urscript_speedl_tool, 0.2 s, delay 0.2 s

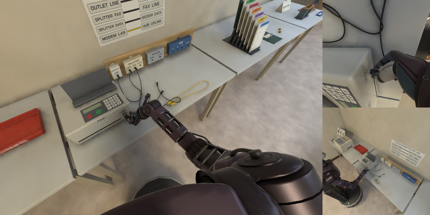R -191 593 361, -97 16 18, 15 99 -7, 0, tips 10 33 104, 13 50 105, 6 38 53, -8 37 47, -18 35 43. Base. Head -19 55. Camera 655, 0 82 57, 100 0 0

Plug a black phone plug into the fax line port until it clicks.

speedl(in_tool([0.000, 0.000, 0.000, 0.01, -0.02, 0.01]), a=5)
rq_move(255)
set_thumb([0.000, 0.000, 0.000])
set_index([0.000, 0.000, 0.000])
set_middle([0.000, 0.000, 0.000])
set_ring([0.000, 0.000, 0.000])
set_little([0.000, 0.000, 0.000])
set_base([0.000, 0.000, 0.00])
set_head([0.00, 0.00])
